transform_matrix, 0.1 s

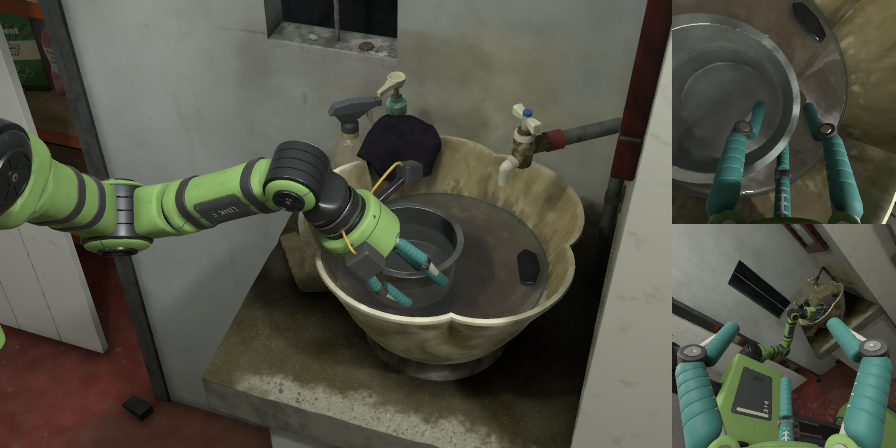R 410 -118 512, 3 100 -7, 94 -5 -32, 102. L 441 476 133, 56 26 -79, 83 -16 53, 50. Camera 643 -263 912, -29 69 -67, 93 35 -4
right matrix: 0.327 0.945 0.026 0.410 0.058 -0.047 0.997 -0.118 0.943 -0.324 -0.070 0.512; gripper: 0.102
left matrix: -0.012 0.830 0.558 0.441 0.953 -0.159 0.258 0.476 0.303 0.535 -0.789 0.133; gripper: 0.050

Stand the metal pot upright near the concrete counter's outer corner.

left matrix: -0.013 0.829 0.560 0.441 0.952 -0.162 0.261 0.476 0.307 0.536 -0.786 0.134; gripper: 0.012
